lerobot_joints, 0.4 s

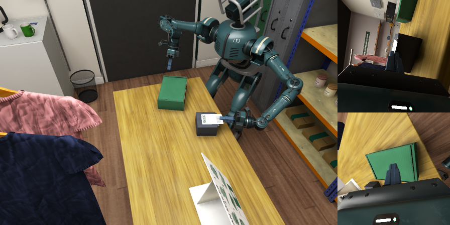R joints 107 44 -87 104 87 -83 117, 518 -158 967, 41 12 -90, -74 -53 -41, 0. L joints 72 65 -91 73 12 53 -24, 582 304 876, 52 -85 -1, 0 1 -100, 0. Torso joints 251. Base. Camera 1473 777 1884, -51 -50 -70, -69 72 -2
{"right_j1.pos": 106.5, "right_j2.pos": 44.5, "right_j3.pos": -87.2, "right_j4.pos": 104.3, "right_j5.pos": 87.3, "right_j6.pos": -82.6, "right_j7.pos": 117.5, "right_grip.pos": 0, "left_j1.pos": 71.5, "left_j2.pos": 65.2, "left_j3.pos": -91.0, "left_j4.pos": 72.9, "left_j5.pos": 12.3, "left_j6.pos": 52.6, "left_j7.pos": -24.3, "left_grip.pos": 0, "t1.pos": 250.6, "forward.pos": 0.0, "left.pos": 0.0, "turn_left.pos": 0.0}

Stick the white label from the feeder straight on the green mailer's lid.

{"right_j1.pos": 106.5, "right_j2.pos": 44.5, "right_j3.pos": -87.2, "right_j4.pos": 104.3, "right_j5.pos": 87.3, "right_j6.pos": -82.6, "right_j7.pos": 117.5, "right_grip.pos": 0, "left_j1.pos": 72.1, "left_j2.pos": 65.6, "left_j3.pos": -91.0, "left_j4.pos": 73.3, "left_j5.pos": 11.9, "left_j6.pos": 52.5, "left_j7.pos": -23.6, "left_grip.pos": 0, "t1.pos": 250.7, "forward.pos": 0.0, "left.pos": 0.0, "turn_left.pos": 0.0}
